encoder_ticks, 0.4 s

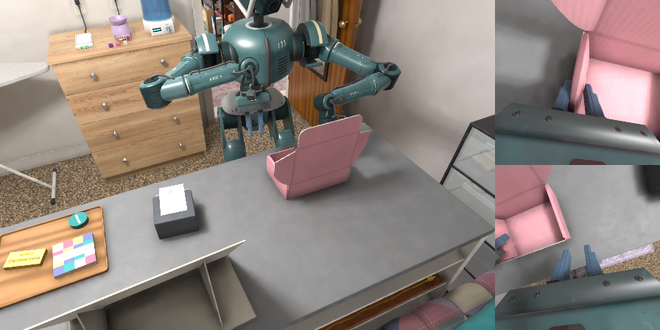R joints 94 40 -78 129 79 -99 87, 394 -119 161, 37 0 -93, -1 -100 0, 26. L joints 76 42 -87 118 47 -86 84, 483 145 37, 50 6 -86, 11 -99 0, 25. Torso joints 359. Base. Camera 1260 -352 805, -73 17 -66, 25 97 -3
3114,2506,1155,3521,2946,926,3040,26,2914,2521,1054,3391,2588,1073,3005,25,359,0,0,2048

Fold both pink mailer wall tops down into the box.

3114,2506,1155,3520,2946,926,3040,26,2909,2520,1052,3386,2587,1076,3003,24,359,0,0,2048
